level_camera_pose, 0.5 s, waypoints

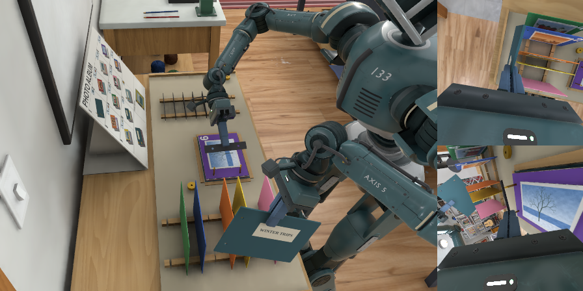R 61 796 831, 19 50 -84, -15 86 48, 1. L 143 649 457, -35 92 -18, -16 14 98, 3. Base. Camera 884, 4 70 72, 100 -5 0
R515699458519550416485586548001 L536662364465592482484514598003 B500500500

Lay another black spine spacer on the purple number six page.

R517702449514547413492589546000 L536662364465592482484514598000
